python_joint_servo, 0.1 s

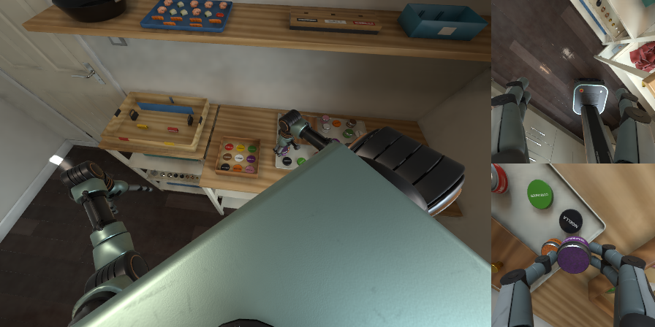R joints -8 40 93 33 -84 -91, 386 -484 957, 1 -12 -99, -6 99 -12, 45, tips 0 -31 145, 12 31 146, -12 31 147. L joints 24 0 77 0 -101 90, 548 234 1008, 0 0 -100, 0 -100 0, 126, tips 0 75 145, 12 -74 147, -12 -74 147. Torso joints 944. Base. Camera 111 -43 1687, 39 -27 -88, -58 -82 0
right.servo_j([-0.135, 0.697, 1.624, 0.568, -1.471, -1.587])
right.gripper.move(0.045)
right.move_thumb(0.000, -0.031, 0.145)
right.move_index(0.012, 0.031, 0.146)
right.move_middle(-0.012, 0.031, 0.147)
left.servo_j([0.420, -0.001, 1.344, -0.001, -1.764, 1.571])
left.gripper.move(0.126)
left.move_thumb(0.000, 0.075, 0.145)
left.move_index(0.012, -0.074, 0.147)
left.move_middle(-0.012, -0.074, 0.147)
torso.move(0.944)
base.move(0.000, 0.000, 0.000)

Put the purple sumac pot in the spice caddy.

right.servo_j([-0.141, 0.701, 1.630, 0.572, -1.469, -1.583])
right.gripper.move(0.030)
right.move_thumb(0.000, -0.022, 0.143)
right.move_index(0.012, 0.024, 0.145)
right.move_middle(-0.012, 0.023, 0.145)
left.servo_j([0.415, -0.001, 1.352, -0.002, -1.767, 1.571])
